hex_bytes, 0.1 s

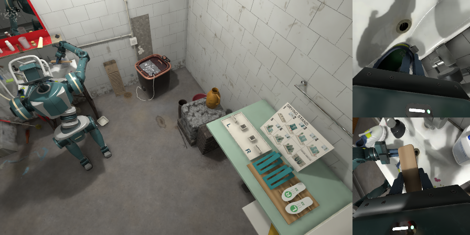R -1199 1414 1645, -54 81 -25, 4 32 95, 39. L -1352 1580 1537, 6 61 79, -60 -61 52, 9. Base. Camera 2292, 0 83 56, 100 0 0

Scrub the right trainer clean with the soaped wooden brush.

800800800800800800BB383A7E08348667B2797FFF800800800
